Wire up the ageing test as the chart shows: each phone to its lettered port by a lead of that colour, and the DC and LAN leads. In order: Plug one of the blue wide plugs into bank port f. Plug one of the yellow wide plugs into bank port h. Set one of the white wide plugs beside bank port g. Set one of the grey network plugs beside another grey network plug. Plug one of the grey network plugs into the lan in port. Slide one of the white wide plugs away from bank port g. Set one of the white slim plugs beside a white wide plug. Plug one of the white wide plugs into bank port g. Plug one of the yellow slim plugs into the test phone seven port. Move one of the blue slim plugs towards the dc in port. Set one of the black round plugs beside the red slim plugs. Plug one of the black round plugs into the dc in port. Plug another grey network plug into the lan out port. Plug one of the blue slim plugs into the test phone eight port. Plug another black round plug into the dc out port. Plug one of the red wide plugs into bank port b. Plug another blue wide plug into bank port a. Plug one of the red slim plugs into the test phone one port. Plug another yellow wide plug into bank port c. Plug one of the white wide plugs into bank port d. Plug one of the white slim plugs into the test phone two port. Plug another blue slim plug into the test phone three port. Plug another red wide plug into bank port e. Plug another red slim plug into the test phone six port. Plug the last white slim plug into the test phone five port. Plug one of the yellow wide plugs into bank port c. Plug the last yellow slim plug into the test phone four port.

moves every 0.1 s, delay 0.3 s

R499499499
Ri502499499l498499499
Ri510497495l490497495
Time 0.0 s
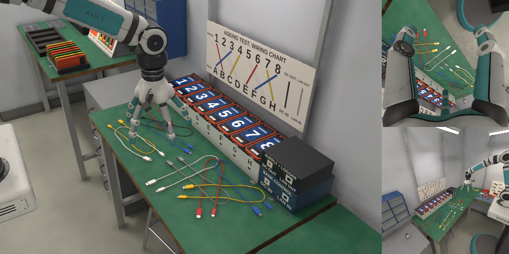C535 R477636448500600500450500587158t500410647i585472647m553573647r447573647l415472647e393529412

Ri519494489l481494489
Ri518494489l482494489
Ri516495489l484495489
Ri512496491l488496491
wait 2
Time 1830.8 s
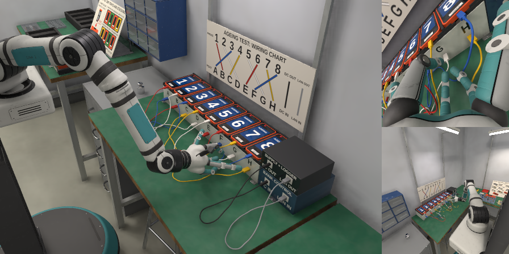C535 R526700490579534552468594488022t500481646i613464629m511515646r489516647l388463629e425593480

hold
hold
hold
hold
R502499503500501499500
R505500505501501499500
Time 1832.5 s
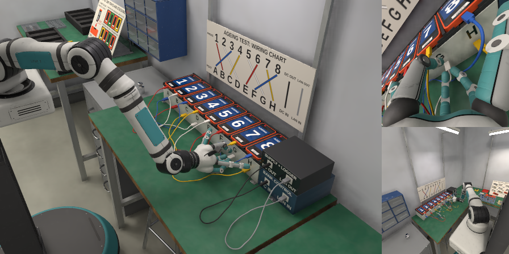C535 R534702495580530552471595490022t500481646i613464629m511515646r488516647l388463629e428600484

R508497505m500500501
hold
hold
R508498505
Rr501500501
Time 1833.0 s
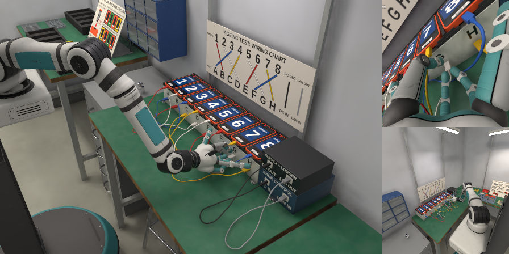C535 R534702495580530552470595490022t500481646i613464629m511515646r488515646l388463629e428601484

hold
Rr502500502
Rm500501501
R506498504
R504498503
R502498502
R499498500
R494497497t500501500
R489497494
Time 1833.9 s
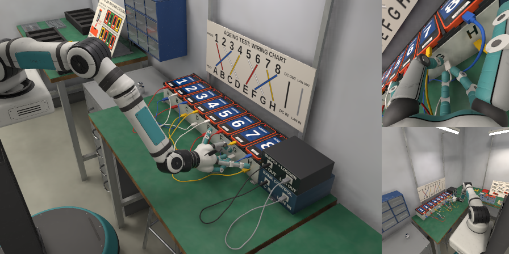C535 R534702495580531552470595490022t500481646i613464629m511516647r489515647l388463629e428600484

R486497493m500499499r500500499
R487497493r499500499
R492498496
hold
Rt500499500
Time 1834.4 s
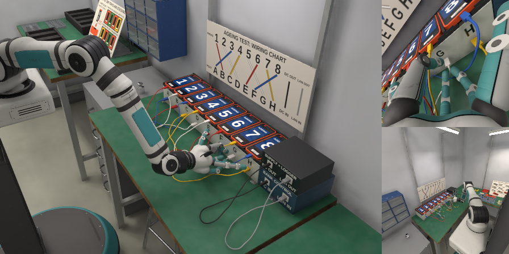C535 R530701493580529552471595490021t500482646i613464629m511516647r490515647l388463629e427598482

hold
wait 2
R496497499500500501500
R493494497499500502500
R489491493497500504500
R484488491495499506500
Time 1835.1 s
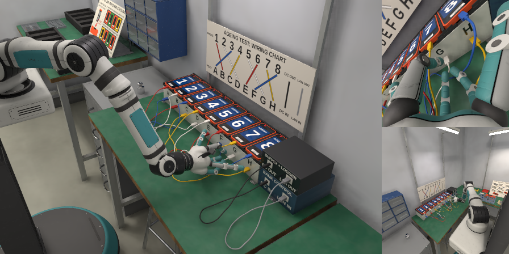C535 R528701492580529552471595490022t500481646i613464629m511515646r489515647l388463629e426597481

R482483491494499507500
R481478493493499508500
R483474499492497508500
R485473506492495507500
R490475516492493505500
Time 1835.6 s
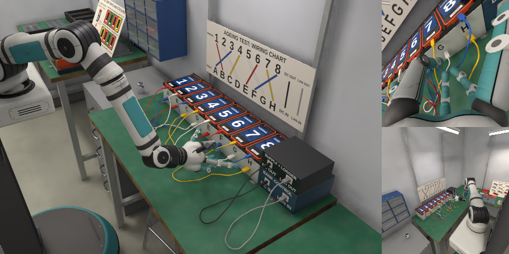C535 R521695488576541550462591483022t500481646i613464629m511515646r489515647l388463629e423587480

R494479524493491504500
R498487528496491503500
R500493527498493502500
R501496521499495501500
R501497514499497501500
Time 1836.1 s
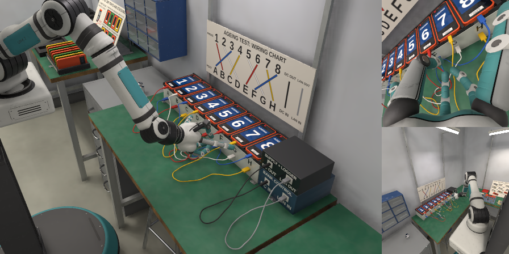C535 R516683495566555551456583466022t500481646i613464629m511515646r489515647l388463629e416569485

R500499506
R499499502500499500500
hold
hold
hold
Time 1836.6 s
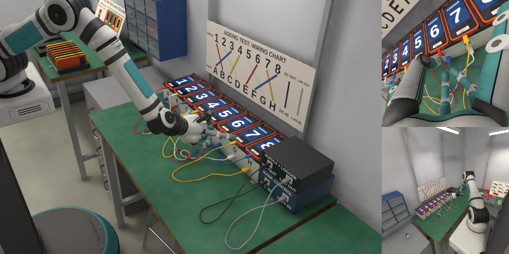C535 R516683503561558554457582462022t500481646i613464629m511515646r489515647l388463629e417567490

R493495501m501501500
R484490501499498501500t500498500m501502500r499502499
R472483501498497502500r499502499
R463478501497496502500m501501500r499502500
R457475502497495503500t500498500m501502500r498502500
R455475503497494504500t500498500m502502500
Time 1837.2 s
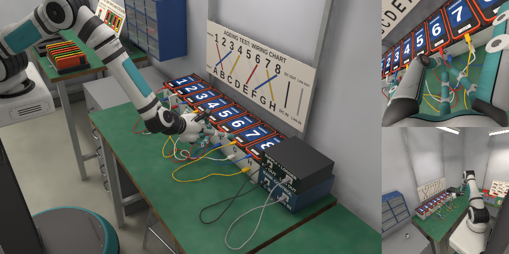C535 R513681503560558555457581461023t500480646i613464629m511516646r489516647l388463629e415565490

R454477505497494504500t500497500m502503500r498502500
R453480507497495503500
R452482508497496503500t500497500m502503500r498503500
R451484509496496504500
R451485509496496504500t500497500m502503500r498503500
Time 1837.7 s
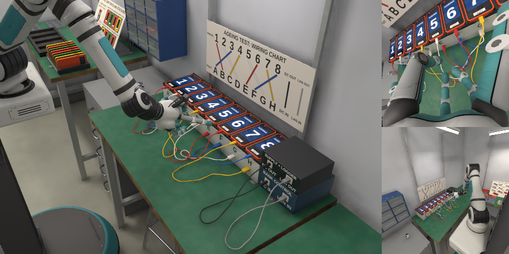C535 R491669504552564556457577453030t500477646i613464629m513519646r487518646l388463629e401548493

R451485509497496503500
R453486509497496503500t500497500m502502500r498503500
R456487509497496504500
R467490507498497503500t500498500m501502500
R478493504499498502500
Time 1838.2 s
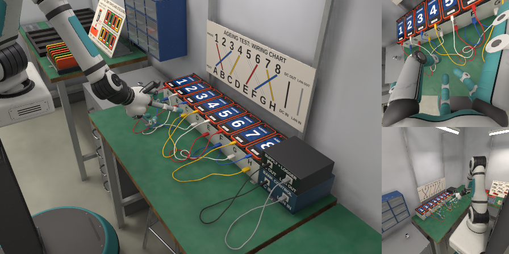C535 R465661509545570555456571445038t500473646i613464629m516522646r484522646l388463629e382535499

R490497501499498501500
R497499500
hold
hold
hold
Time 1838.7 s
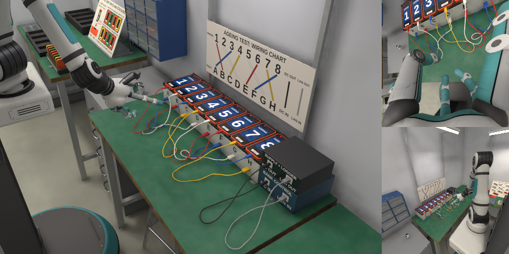C535 R450657512540574554456567440043t500470646i613464629m517524646r483524646l388463629e369530504

hold
hold
hold
hold
hold
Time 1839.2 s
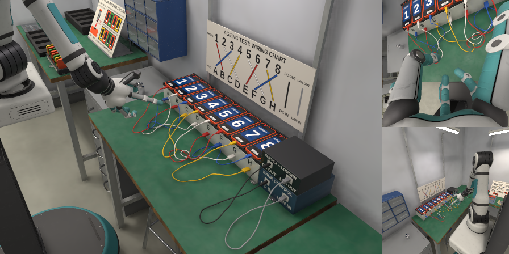C535 R450657512540574554456567440044t500470646i613464629m517525646r483524646l388463629e369530504

hold
hold
hold
hold
hold
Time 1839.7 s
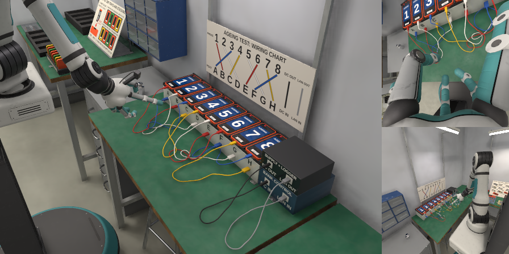C535 R450657512540574554456567440044t500470646i613464629m517525646r483524646l388463629e369530504

done
